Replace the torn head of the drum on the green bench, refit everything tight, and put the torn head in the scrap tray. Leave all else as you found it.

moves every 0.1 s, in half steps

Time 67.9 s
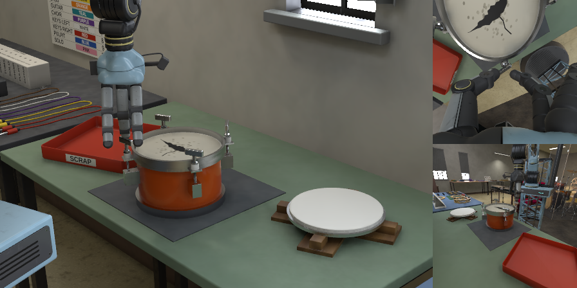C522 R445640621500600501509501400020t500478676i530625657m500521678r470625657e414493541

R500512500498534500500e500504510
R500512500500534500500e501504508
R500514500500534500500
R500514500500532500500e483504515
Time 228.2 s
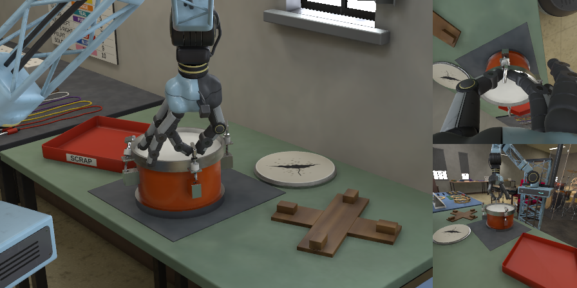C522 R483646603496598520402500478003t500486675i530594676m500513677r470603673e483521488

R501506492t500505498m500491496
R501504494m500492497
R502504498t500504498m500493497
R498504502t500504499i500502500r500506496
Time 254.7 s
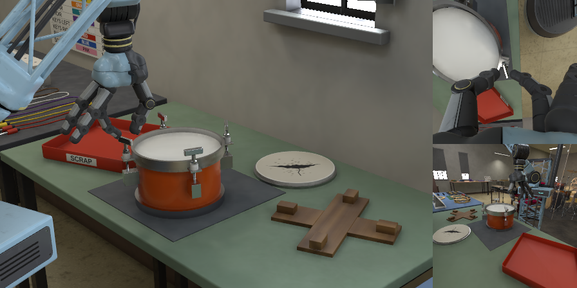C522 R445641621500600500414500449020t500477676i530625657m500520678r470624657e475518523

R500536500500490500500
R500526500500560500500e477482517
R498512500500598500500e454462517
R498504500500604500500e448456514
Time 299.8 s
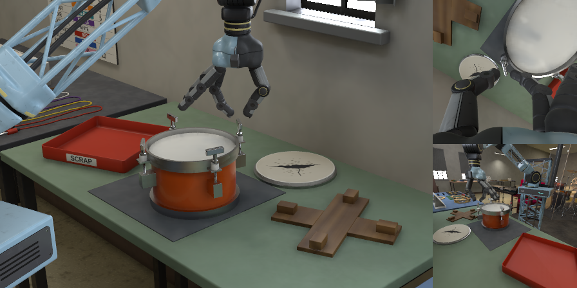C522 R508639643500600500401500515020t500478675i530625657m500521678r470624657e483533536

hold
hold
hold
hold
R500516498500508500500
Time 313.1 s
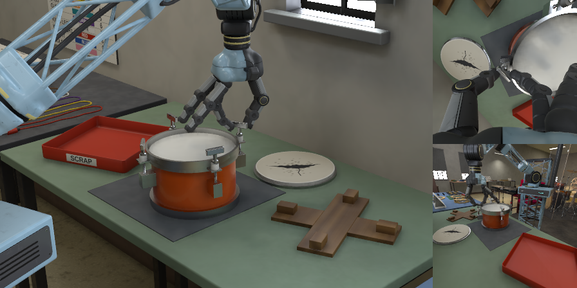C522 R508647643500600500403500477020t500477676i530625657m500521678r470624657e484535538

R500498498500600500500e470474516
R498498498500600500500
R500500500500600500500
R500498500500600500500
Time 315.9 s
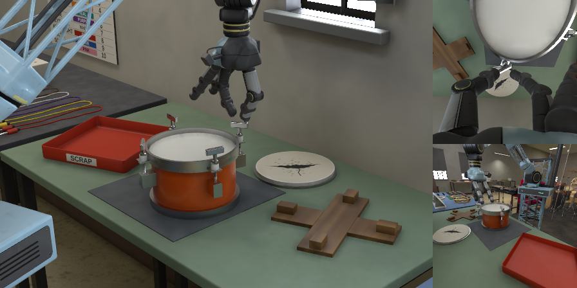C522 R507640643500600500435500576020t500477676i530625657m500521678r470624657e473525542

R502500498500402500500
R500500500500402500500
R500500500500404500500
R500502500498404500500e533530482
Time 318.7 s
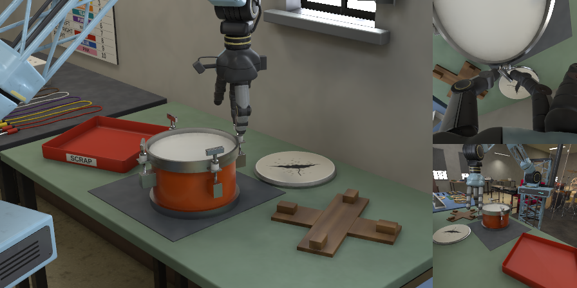C522 R508647643500600499493501600020t500477676i530625657m500521678r470624657e468524549

R500500500502600500500
R500500500500600500500t500501500e471490520
R498498500500602500500
R500498500500602500500
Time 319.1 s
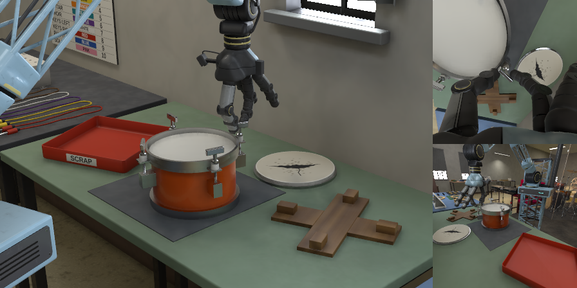C522 R507647643499600500559501580020t500478676i530625657m500521678r470624657e462521553

R500498500500600500500
R500492500500546500500
R500480500500470498500
R502470498500416498500t500500501
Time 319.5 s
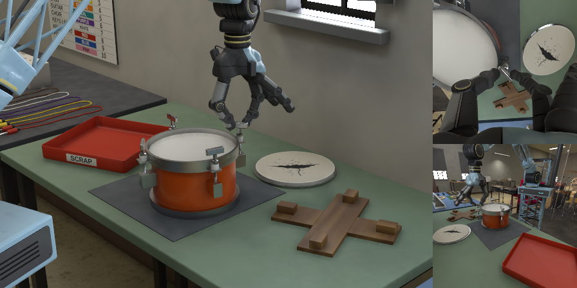C522 R508645643500600500581500558020t500478676i530625657m500521678r470624657e458520555

R500466498500400500500t500499500e528498466
R500472500500400500500e532504466
R502484500500400500500
R500496500500398500500
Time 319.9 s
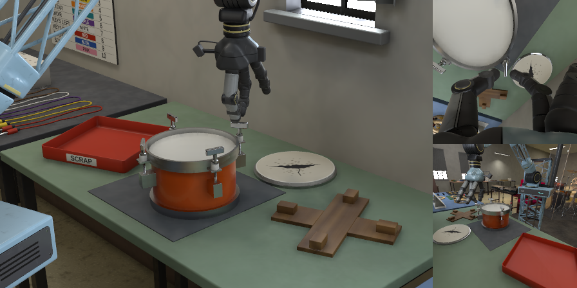C522 R508640643500600500525500597020t500477676i530625657m500521678r470624657e463520548

R500500500498398500500
R500502498498398500500
R500500500500400500500
R500500500500402502500e538520477
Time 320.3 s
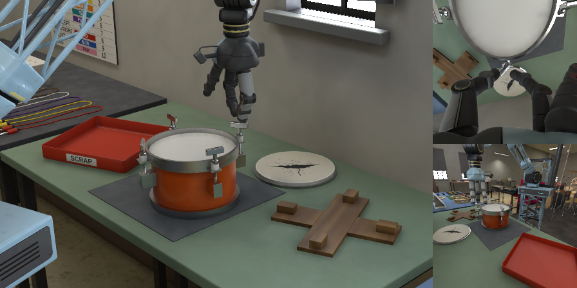C522 R507640643500600500456500590020t500477676i530625657m500521678r470624657e469523544

R502500500500402500500
R502502500498402500500
R500500500500404500500
R498500500500404500500e535526479
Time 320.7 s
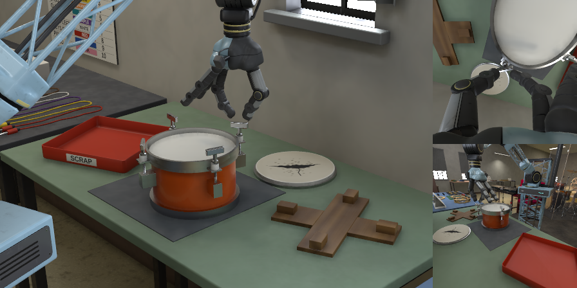C522 R508640643500600500413500549020t500477676i530625657m500521678r470624657e476527540

R502500500500402500500
R500500500498402500500
R500500500500404500500
R498510500500404500500
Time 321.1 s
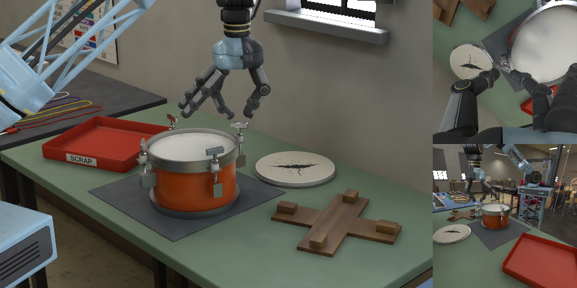C522 R508640643500600500401500484020t500477676i530625657m500521678r470624657e482532537

R502524500500402500500e538540485
R500534502500430500500e533540494
R500532500500500500500
R498522498500562500500
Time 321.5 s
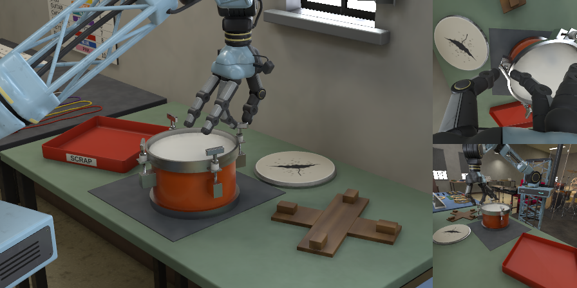C522 R508645643500600500424500434020t500477676i530625657m500521678r470624657e488538535

R496512501500594500500
R500504500500600500500
R500500500500600500500t500501500e471474518
R500498498500600500500
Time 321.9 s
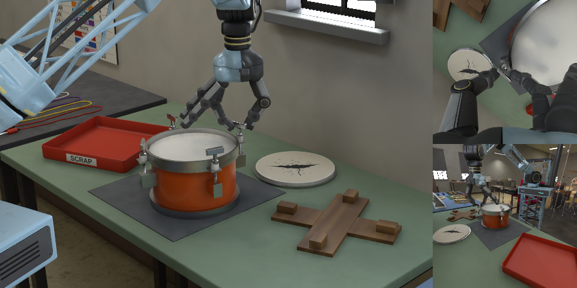C522 R508647643500600500400500500021t500476676i530625657m500521678r470624657e482533539

R500500498500600500500
R500500498500600500500
R498500500500598500500
R498498500500598500500e471480518
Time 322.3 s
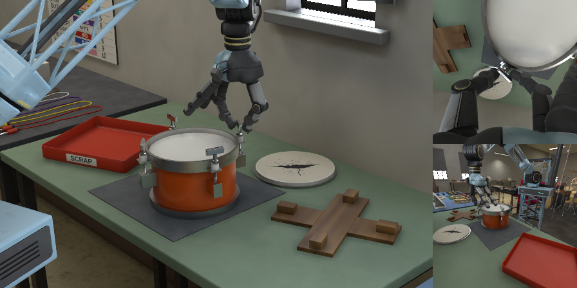C522 R508647643500600500423500564021t500476676i530625657m500521678r470624657e475528544

R500498500500598500500t500502500
R500498500500598500500
R500500500500598500500
R498500500500600500500
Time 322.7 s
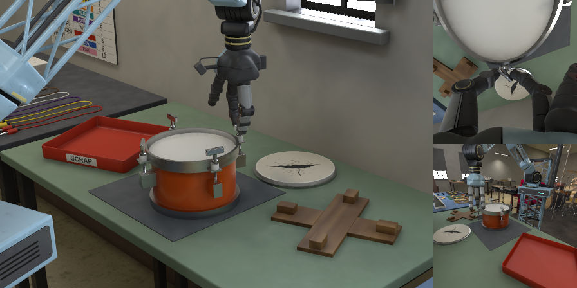C522 R508647643499600500481500598020t500477676i530625657m500521678r470624657e469525548

R498500500500600498500
R498498500500600498500e469486520
R500500500500600500500
R500500500502602500500
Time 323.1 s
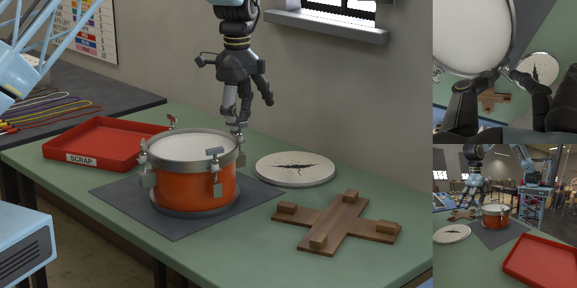C522 R508647643500600499541501591020t500478676i530625657m500521678r470624657e463522552

R500500500502602500500
R498496500500590500500t500500499
R500486500500524500500
R502476500500450500500t500499500
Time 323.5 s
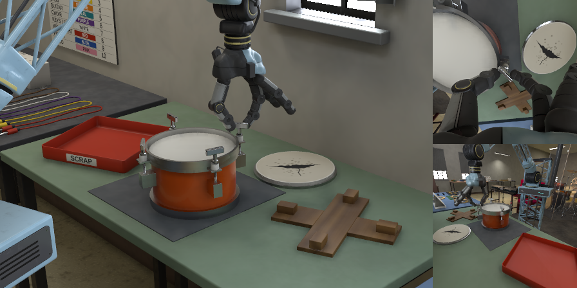C522 R508647643500600500588500548020t500478676i530625657m500521678r470624657e457520556

R500468498500408500500
R502468498500400500500
R500476500500400500500e529504470
R500488500500398500500e533512471
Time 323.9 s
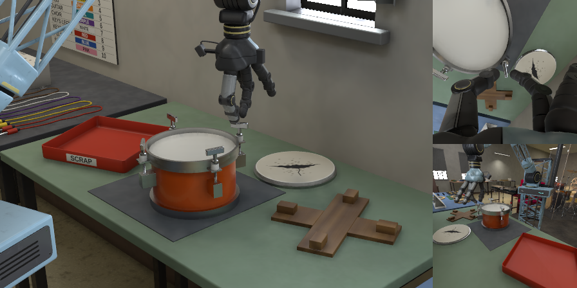C522 R507640643500600500537500593020t500477676i530625657m500521678r470624657e462519550

R502498500500398500500e536516475
R500500500498398500500
R500500500500400500500
R500502500500400500500
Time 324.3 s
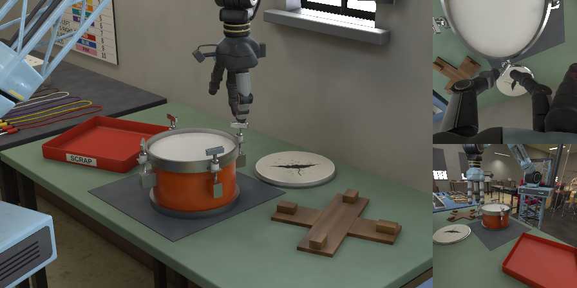C522 R508640643500600500476500597020t500477676i530625657m500521678r470624657e468522545

R500500500500402500500e534520477
R500500500500402500500
R502500500500404500500
R500500498500404500500
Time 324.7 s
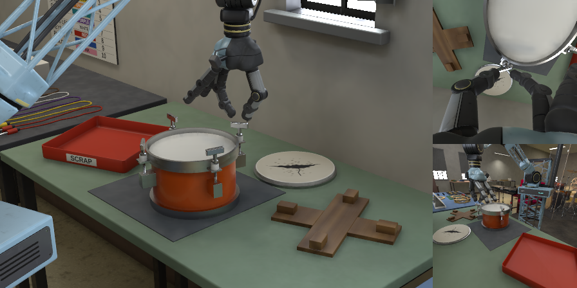C522 R508640643500600500415500553020t500477676i530625657m500521678r470624657e475526541

R498500500500402500500
R500500500500402500500e535528481
R500502500498402500500
R502504500500404500500
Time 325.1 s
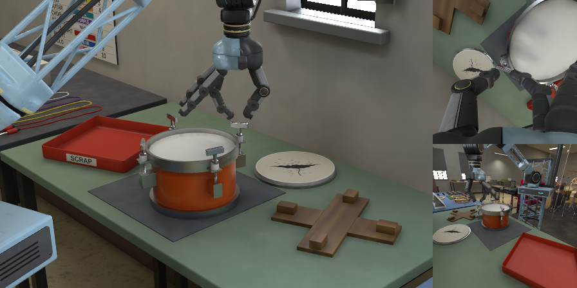C522 R508640643500600500401500487020t500477676i530625657m500521678r470624657e481531537

R500514500500404500500
R500526500500404500500e538540487
R498528500500426500500
R500514500500462500500
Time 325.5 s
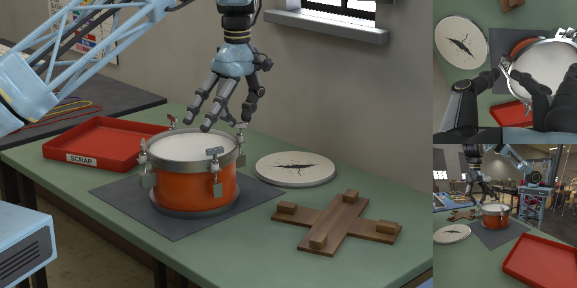C522 R508644643500600500427500431020t500477676i530625657m500521678r470624657e488538535

hold
R498498500
hold
R500502500500510500500
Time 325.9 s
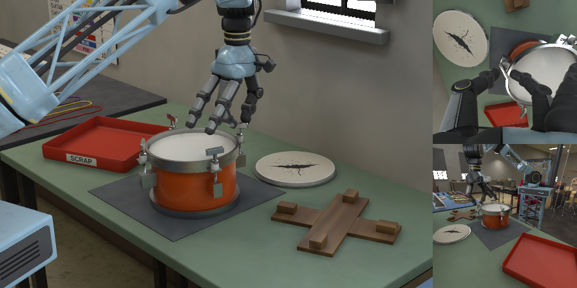C522 R508644643500600500431500428020t500477676i530625657m500521678r470624657e488539535

R500510500500540500500
R500518500500574500500
R500516500500594500500
R500506500500598500500e473476517
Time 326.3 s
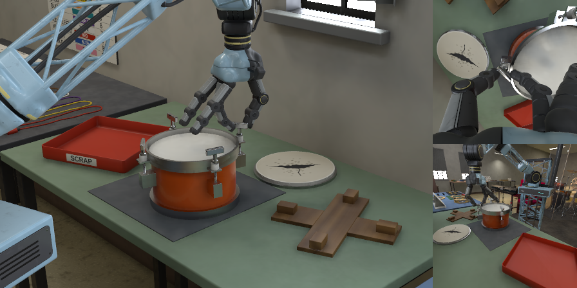C522 R508647643500600500407500463021t500477676i530625657m500521678r470624657e485536538

R500500498500600500500
R500500498500600500500
R498498500500598500500t500501500
R498498500500598500500e471478518
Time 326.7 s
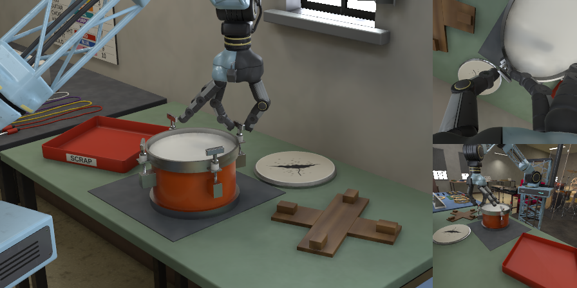C522 R508647643500600500403500523021t500477676i530625657m500521678r470624657e479530541

R500500500500598500500
R500500498500600500500
R500498500500600500500
R498498500500598500500
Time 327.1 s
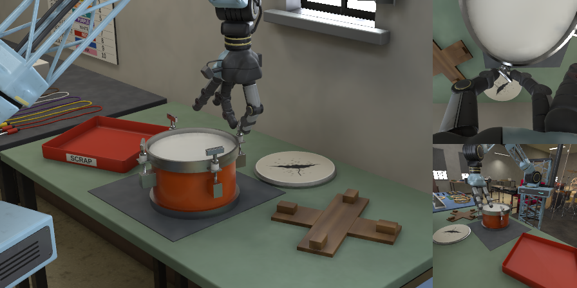C522 R508647643500600500447500585021t500477676i530625657m500521678r470624657e472526546

R498500500500598500500t500501499e469482520
R498500500500598500500
R498500500500598498500
R500498500500600498500
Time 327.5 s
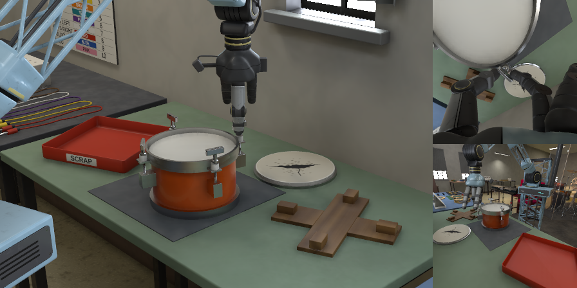C522 R508647643500600500512500599020t500477676i530625657m500521678r470624657e466523550

R500500500500602500500t500501500
R500498500502602500500e471490518
R500500500500602500500
R500498498500598500500
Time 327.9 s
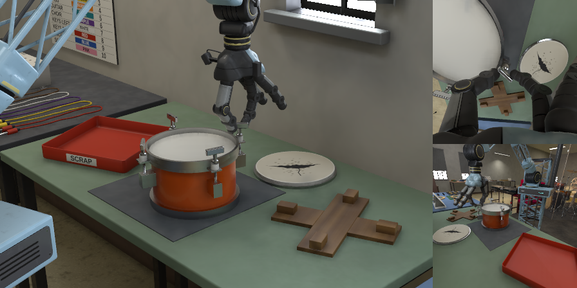C522 R508647643500600500574500567020t500477676i530625657m500521678r470624657e459521555

R500490500500540500500
R500478498500462500500
R500468498500412500500
R500468500500400500500t500499500
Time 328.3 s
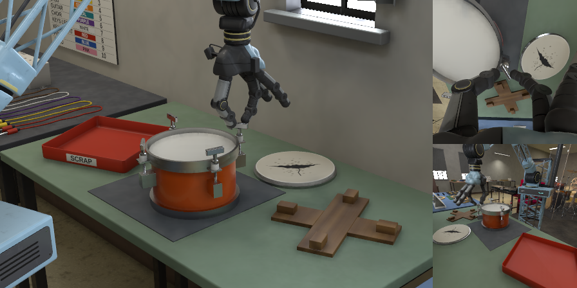C522 R508644643500600500569500572020t500478676i530625657m500521678r470624657e459519553

R500474500500400500500
R502486500500400500500e533508471
R502496500500398500500e538514473
R500500500500398500500
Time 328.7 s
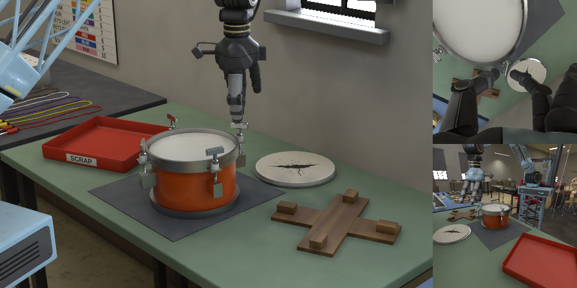C522 R508640643500600500506500600021t500477676i530625657m500521678r470624657e465520548

R500500500498398500500
R500500500500400500500
R502500500500402500500
R500500498500402500500e536520477
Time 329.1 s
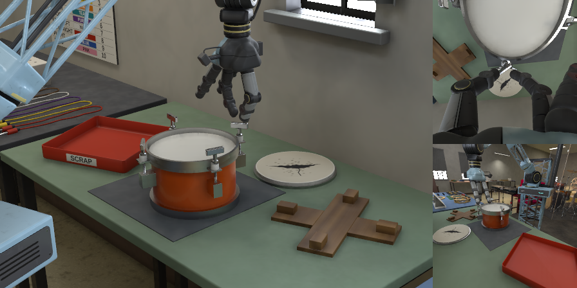C522 R508640643500600500447500585021t500477676i530625657m500521678r470624657e471524544

R500500500500402500500
R500502500500402500500
R500502500498404500500
R500500500500404500500
